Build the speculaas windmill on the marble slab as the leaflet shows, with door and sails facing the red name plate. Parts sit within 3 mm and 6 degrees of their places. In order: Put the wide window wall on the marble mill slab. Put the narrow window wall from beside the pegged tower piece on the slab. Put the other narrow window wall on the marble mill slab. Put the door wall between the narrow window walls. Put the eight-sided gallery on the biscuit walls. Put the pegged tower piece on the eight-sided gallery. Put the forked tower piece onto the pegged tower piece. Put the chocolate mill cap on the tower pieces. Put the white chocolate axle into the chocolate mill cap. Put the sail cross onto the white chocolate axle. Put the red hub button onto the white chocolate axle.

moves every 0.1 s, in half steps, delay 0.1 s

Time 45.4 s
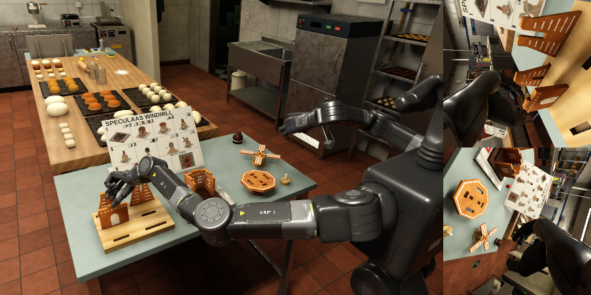C528 R578631521510559580401517501038t515520624i524573625m507573625r490540566l479539560e660620521 L415674458443574465552500415028t515475625i524433626m506431626r490460566l479461559e506636395

L493524492t500495500i500505500m500506500
L498510497t500495500i500506500m500506500
Lt500495500i500506500m500506500
Lt500495500i500506500m500506500
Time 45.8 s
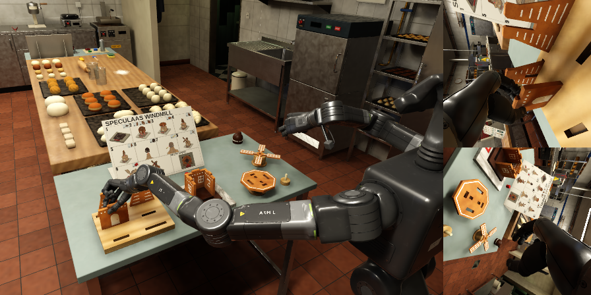C528 R578631521510559580401517501038t515520624i524573625m507573625r490540566l479539560e660620521 L413680457443574465552500415015t515469625i524440626m506438626r490460566l479461559e506638397

Lt500494500i500506500m500506500
Lt500499499i500502499m500506499
Lm500504499
Lt501492497i499505498m500502498
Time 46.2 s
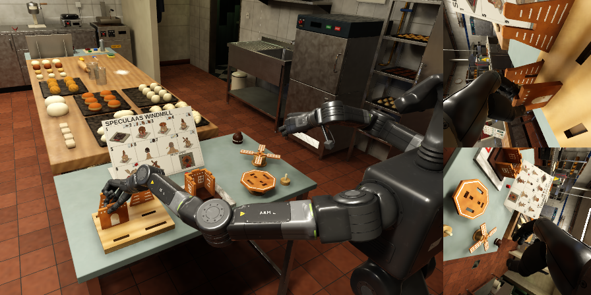C528 R578631521510559580401517501038t515520624i524573625m507573625r490540566l479539560e660620521 L413680457442574465552500415007t515467625i524445627m506444626r490460566l479461559e506638397

Lt501485496i498507498m500503498r500500497l500500498
Lt501482495i498508498m500504497
Lm500506497r500500497l501500497
Lt501485496i498509497r500500497l501499497
